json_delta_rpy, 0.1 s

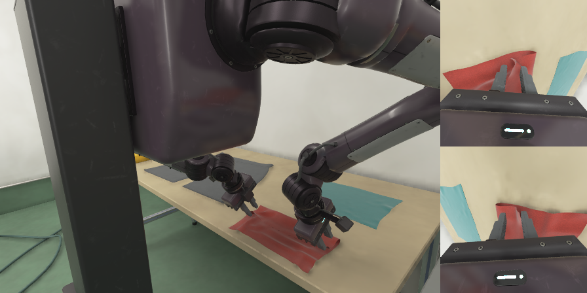R 397 -98 36, 55 0 -84, -84 0 -55, 27. L 390 160 35, 55 0 -84, 84 0 55, 24. Base. Camera -191 -405 455, 61 75 -24, 77 -64 -5

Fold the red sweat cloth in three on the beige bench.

{"right": {"position": {"x": -5.4, "y": -0.5, "z": 1.0}, "rotation": {"roll": -0.3, "pitch": 1.7, "yaw": 0.0}}, "left": {"position": {"x": -5.1, "y": 0.2, "z": 0.3}, "rotation": {"roll": 0.3, "pitch": 1.3, "yaw": 0.0}, "grip": 0.25}}
